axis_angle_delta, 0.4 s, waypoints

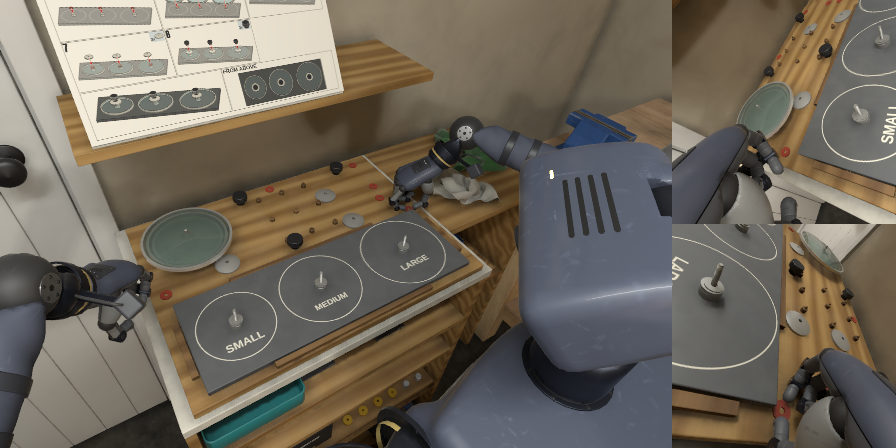R 541 -285 14, 0 0 -100, 37 93 0, 7, tips 17 30 107, 18 62 108, 6 43 74, -10 40 66, -22 39 59. L 470 333 121, 0 0 -100, -75 66 0, 14, tips 18 -26 107, 17 -67 108, 7 -43 74, -10 -41 66, -21 -39 59. Base. Camera 11 306 671, 59 -43 -68, -54 -84 5

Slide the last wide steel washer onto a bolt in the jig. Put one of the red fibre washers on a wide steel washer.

right position: -0.1 -0.1 0.5; rotation: -0.56 0.81 0.18 0.2; gripper: 0.0; thumb: 0.1 0.4 -0.2; index: 0.1 -0.4 -0.2; middle: 0.0 0.0 -0.3; ring: 0.0 0.0 -0.3; little: 0.1 0.0 -0.3
left position: 0.1 0.0 0.0; gripper: 1.5; index: 0.0 0.0 0.0; middle: 0.0 0.0 0.0; ring: 0.0 0.0 -0.1; little: 0.0 0.0 0.0
base: 0.0 0.0 0.0
